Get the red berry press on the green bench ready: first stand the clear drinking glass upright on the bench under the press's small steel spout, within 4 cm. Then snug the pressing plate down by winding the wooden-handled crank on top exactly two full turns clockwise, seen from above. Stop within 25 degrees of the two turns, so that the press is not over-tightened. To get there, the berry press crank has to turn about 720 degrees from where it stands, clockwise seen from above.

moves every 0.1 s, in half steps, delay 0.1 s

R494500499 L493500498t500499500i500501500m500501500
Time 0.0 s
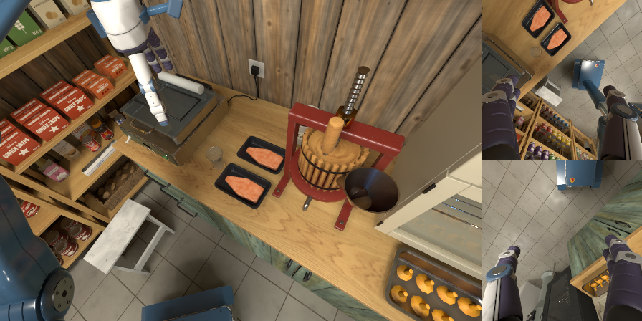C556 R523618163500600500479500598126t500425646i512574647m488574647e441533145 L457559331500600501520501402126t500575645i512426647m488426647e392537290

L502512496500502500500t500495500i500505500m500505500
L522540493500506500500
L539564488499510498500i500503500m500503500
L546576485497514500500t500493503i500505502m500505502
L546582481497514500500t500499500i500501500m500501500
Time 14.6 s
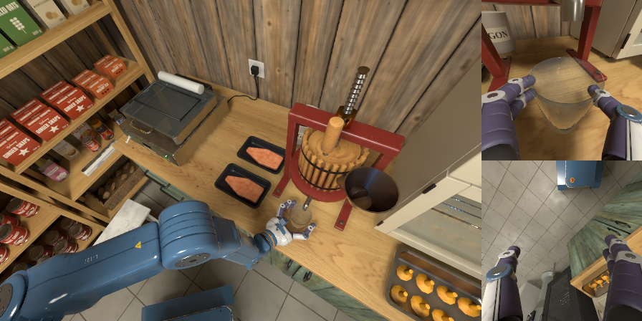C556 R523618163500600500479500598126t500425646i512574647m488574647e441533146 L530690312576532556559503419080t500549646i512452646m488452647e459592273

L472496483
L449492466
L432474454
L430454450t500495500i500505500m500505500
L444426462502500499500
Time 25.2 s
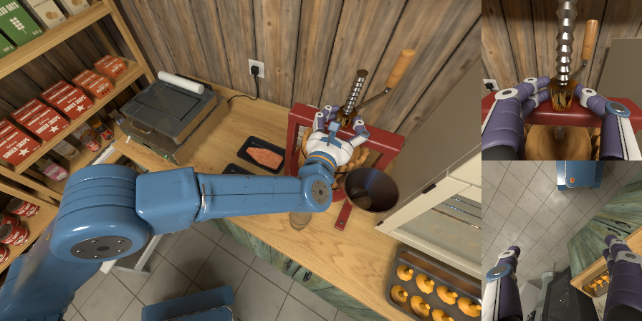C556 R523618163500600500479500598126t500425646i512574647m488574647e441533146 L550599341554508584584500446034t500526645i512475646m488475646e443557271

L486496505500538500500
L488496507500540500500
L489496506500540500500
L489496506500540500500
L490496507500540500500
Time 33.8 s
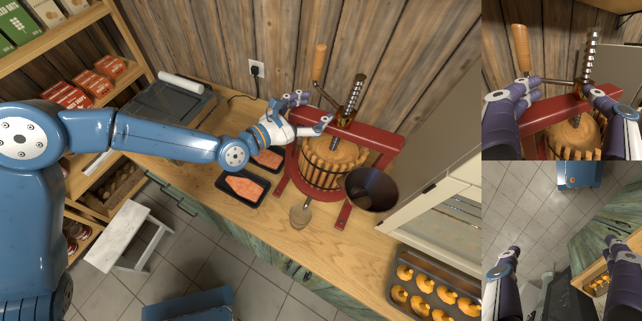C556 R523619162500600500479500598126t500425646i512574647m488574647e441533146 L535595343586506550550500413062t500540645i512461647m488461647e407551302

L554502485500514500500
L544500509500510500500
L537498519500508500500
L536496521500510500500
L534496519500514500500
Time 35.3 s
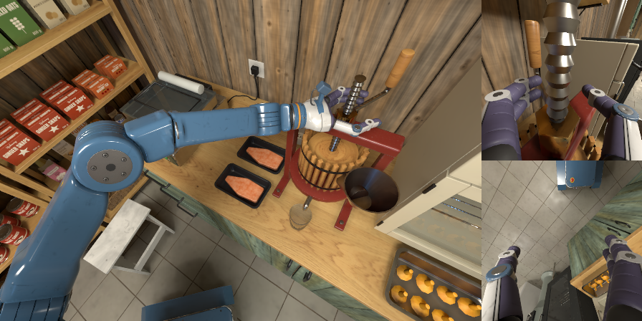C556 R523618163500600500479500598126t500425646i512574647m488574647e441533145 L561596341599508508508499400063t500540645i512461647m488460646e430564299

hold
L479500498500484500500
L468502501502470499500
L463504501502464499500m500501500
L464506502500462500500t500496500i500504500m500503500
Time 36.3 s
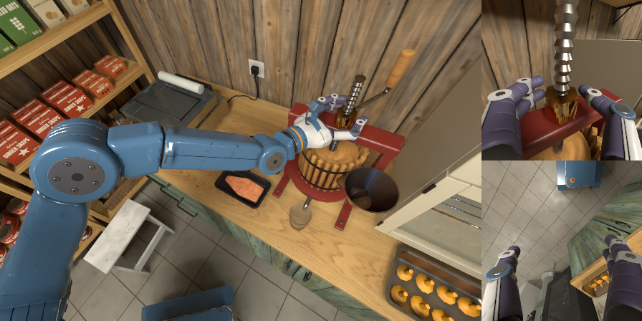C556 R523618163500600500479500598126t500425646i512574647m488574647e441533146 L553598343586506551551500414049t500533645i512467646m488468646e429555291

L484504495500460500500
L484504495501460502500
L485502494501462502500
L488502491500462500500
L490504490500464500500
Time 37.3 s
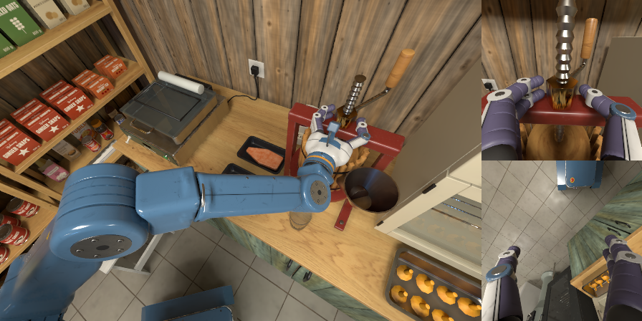C556 R523618163500600500479500598126t500425646i512574647m488574647e441533146 L550600341554508584584500446053t500536645i512465646m488465646e443557272

L493498500i500512500m500512500
Lt500489500i500512500m500511500
Lt500496498i500501499m500501499
Lt500488496i500507497m500508497
Lt500480492i500514495m500515495
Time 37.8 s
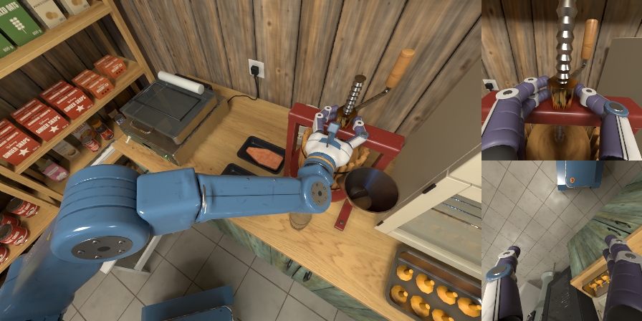C556 R523618163500600500479500598126t500425646i512574647m488574647e441533146 L550600340553507584584500446036t500528646i512474647m488474647e443557272

Lt500478492i500515495m500516495
L490498500500502500500t500476491i500517495m500518495
L488496501500514500500
L486496505500530500500
L486496505500538500500m500518494
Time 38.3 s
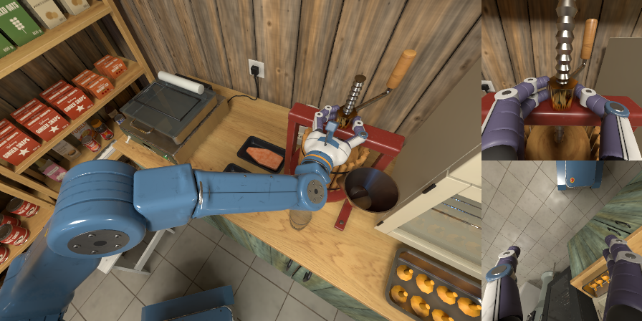C556 R523618163500600500479500598126t500425646i512574647m488574647e441533145 L550600341559507581581500441034t500526645i512475646m488475646e442557273

L486496505500540500500
L489496506500540500500
L489496506500540500500
L489496506500538500500
L489496506500540500500
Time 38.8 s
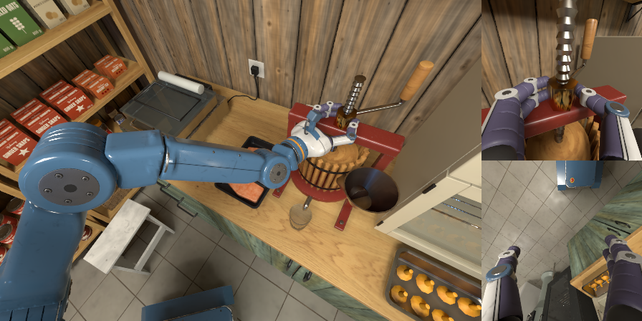C556 R522618163500600500479500598126t500425646i512574647m488574647e441533145 L550600341583507556556500417034t500526645i512475646m488475646e430553287

L489496506500540500500
L486496505500540500500
L486496505499540498500
L486496505500540500500
L488496507502540499500
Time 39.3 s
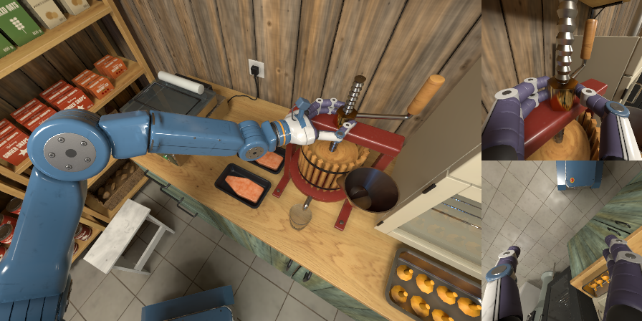C556 R523618163500600500479500598126t500425646i512574647m488574647e441533145 L550600342597507524524499403034t500526645i512475646m488475646e420557300

L488496507500536500500t500482494i500513496m500514496
L486498505500524500500t500494498i500504499m500505499
L487498502t500501500i500499500m500499500
Lt500502500i500496500m500496500
Lt500504500i500494500m500494500
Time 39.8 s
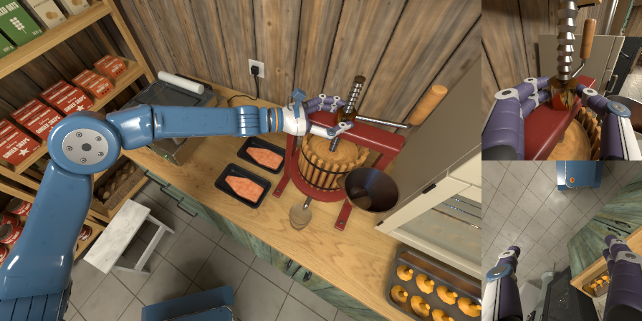C556 R523618163500600500479500598126t500425646i512574647m488574647e441533145 L549600342600507503503500400037t500529645i512474646m488475646e419562306

Lt500505499i500493500m500493500
Lt500505500
Lt500503500
Li500499501
hold
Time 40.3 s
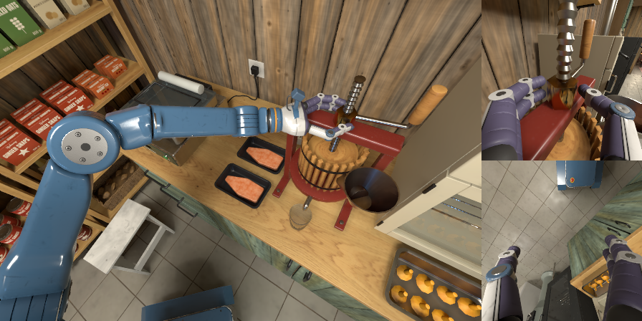C556 R523618163500600500479500598126t500425646i512574647m488574647e441533146 L549600342600507503503500400050t500534645i512467646m488468646e418563306

hold
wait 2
L493496500
L492494499
hold
hold
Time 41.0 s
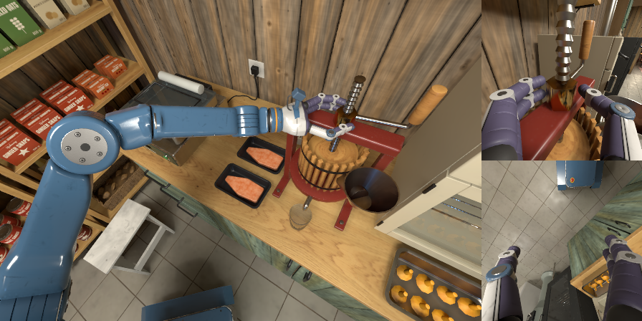C556 R523618163500600500479500598126t500425646i512574647m488574647e441533146 L549599342600507503503500400050t500534645i512467647m488467646e419562306

L491498502
hold
L482490499500494500500t500502501i500498500m500498501
L460476493499486498500
L445460487499478496500t500498500i500502500m500501500
L443454481501470494500t500492498i500506499m500506499
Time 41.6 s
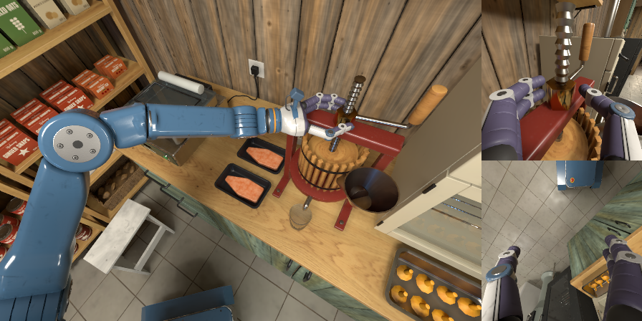C556 R523619163500600500479500598126t500425646i512574647m488574647e441533146 L547598341600507507507500400052t500536646i512466647m488466647e415560307

L463460468503466490500t500497499i500502499m500502499
L500476450503468488500t500492499i500506499m500506499
L533488437506470488500t500500501i500501500m500500501
L556494438506476488500t500495500i500504500m500504500
L565494451504486492500t500499500i500501500m500501500
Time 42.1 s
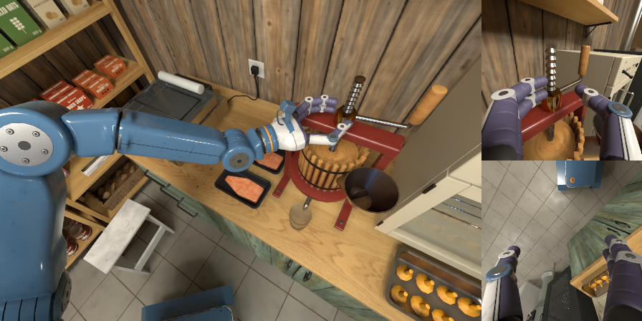C556 R522618163500600500479500598126t500425646i512574647m488574647e441533146 L543589332595498532532500405040t500528645i512471646m488471646e414549297

L572492473501494494500t500493498i500505499m500505499
L578490494t500502501i500499501m500500501
L579490505i500499501m500500501
L581492511t500504501
L584500514500500503500
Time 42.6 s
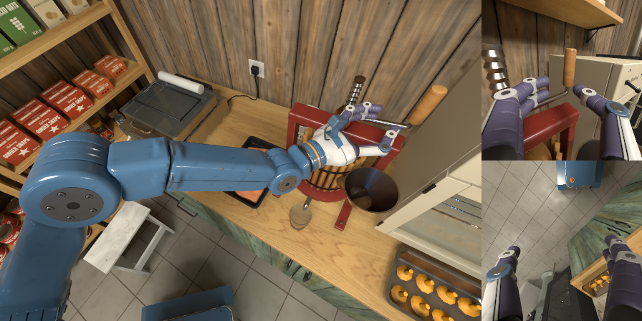C556 R522618163500600500479500598126t500425646i512574647m488574647e441533146 L564588325592493538538500407037t500527645i512473646m488472647e435554281

L571516514499500506500t500495500i500511500m500511500
L552530516498500507500t500498500i500501500m500502500
L526528515498500507500t500493499i500505499m500505499
L502532509t500495500i500500499m500500499
Li500501500m500501500
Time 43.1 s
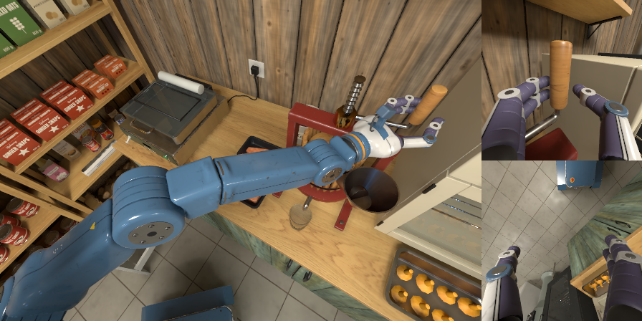C556 R523619163500600500479500598126t500425646i512574647m488574647e441533145 L583589328593494537537500407032t500525645i512476647m488477647e450571278

Lt500496500
Li500502500m500502500
Lt500492497i500507498m500507498
Lt500498500i500505500m500505500
L481552494t500501500i500500501m500500501
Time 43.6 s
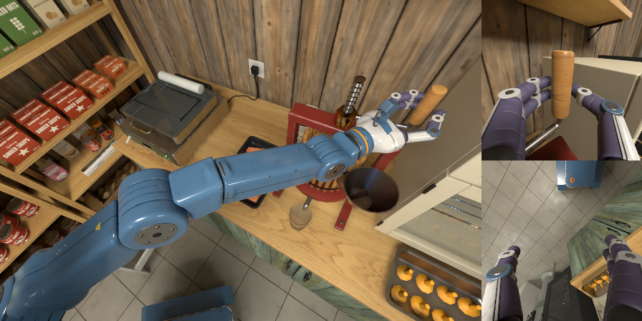C556 R522618163500600500479500598126t500425646i512574647m488574647e441533145 L584587329592493538538500407022t500519645i512479646m488479646e450573278

L481552494t500497500i500503500m500503500
Lt500500501i500501500m500501500
Lt500494498i500505498m500505498
Lt500502501i500501500m500500501
L481550492m500500501
L476542478496500508500t500504502i500499501
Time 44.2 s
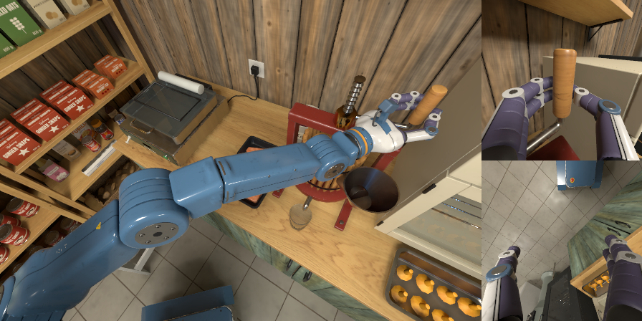C556 R523618163500600500479500598126t500425646i512574647m488574647e441533146 L584587330592493538538500407013t500515644i512484645m488484646e450573279

L467528460498502507500t500502501
L456516445498504504500
L447504437501506502500
L432502436
L415502437498504501500
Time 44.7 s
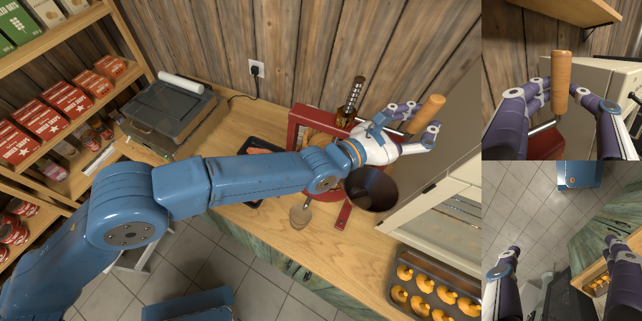C556 R523618163500600500479500598126t500425646i512574647m488574647e441533146 L578587321593492535536500407018t500518646i512482647m488483647e445562276

L401498449
L392494464t500503500i500498500m500497500
L387496490500496500500t500504500i500497500
L386496511500494500500t500503500
L395496527502492499500t500505499i500495499m500495499
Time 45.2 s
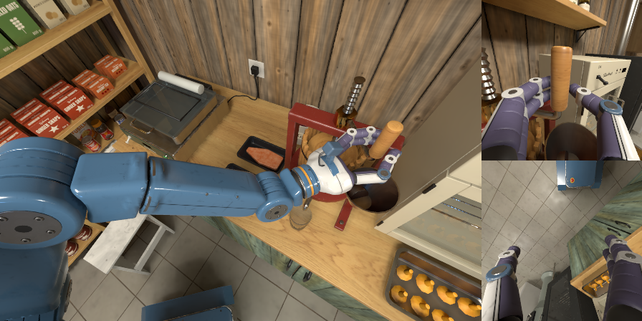C556 R523618163500600500479500598126t500425646i512574647m488574647e441533146 L554588309594493535535500406022t500520646i512480647m488481647e428544274

L409496536500490500500t500501499i500497500m500497500
L431496542500490500500t500504499i500493500m500493500
L450496540499492498500t500501499i500495500
L470498530
Lt500499499
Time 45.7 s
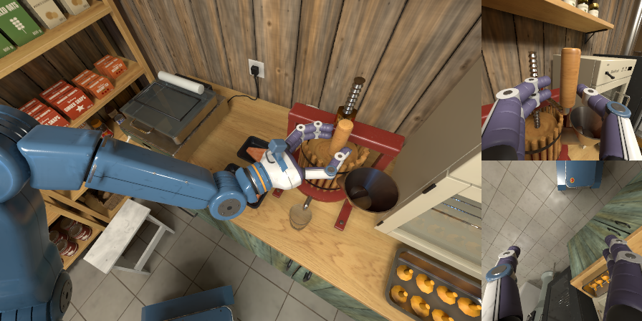C556 R522618162500600500479500598126t500425646i512574647m488574647e441533145 L534588315591493540540500408039t500531646i512474647m488475647e411541286

Lt500498499
hold
hold
Lt500499500
L492496506
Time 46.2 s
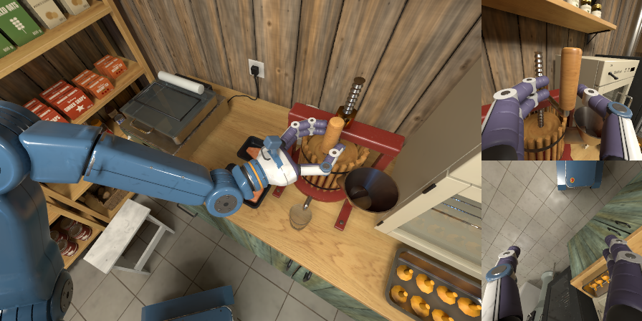C556 R523618162500600500479500598126t500425646i512574647m488574647e441533146 L533587317591493541541500409039t500529645i512473646m488473647e410541288

L492494506t500499501
L492494506
hold
Lt500498500
hold
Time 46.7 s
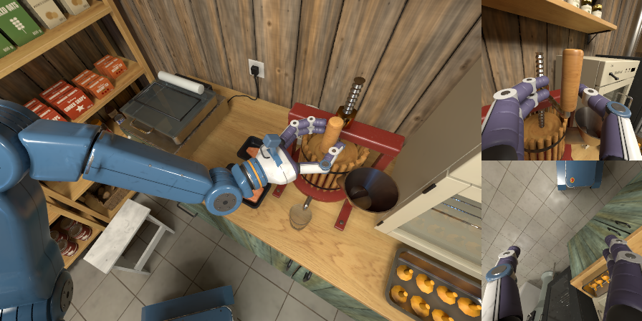C556 R523618163500600500479500598126t500425646i512574647m488574647e441533146 L532587317591493541541499409040t500530646i512473646m488473647e409541289

L491498502t500502500i500495500m500495500
L478498491t500516499i500484500m500483499
L461500482t500533498i500472500m500472499
L441502472t500529499i500474500m500474500
L428504464t500517500
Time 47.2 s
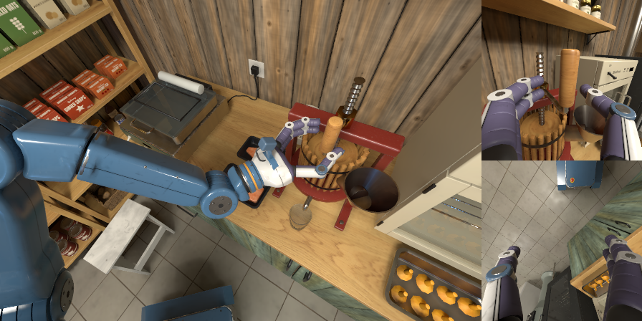C556 R523618163500600500479500598126t500425646i512574647m488574647e441533146 L529587315591493541541500409066t500543646i512460647m488460647e407540289

L421510462502498499500t500504500
L421514465504498495500
L431514472502498493500
L444514479501498494500
L464508492
